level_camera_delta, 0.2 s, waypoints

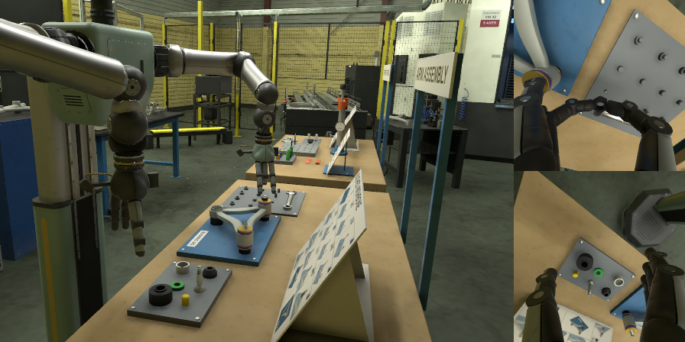R -254 350 813, -1 100 0, -47 -1 88, 126, tips 0 -75 145, 23 74 147, 0 74 147, -23 74 147. L 30 395 1402, 0 100 2, -19 -2 98, 14, tips 0 18 128, 23 -84 143, 0 -14 130, -23 -88 140. Base. Camera 499, 1 24 97, 100 -3 0

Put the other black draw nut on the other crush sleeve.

R500500500500500500500i500500500m500500500r500500500 L493495449499491500486t500496499i500502501m500508496r500500500 B500500500
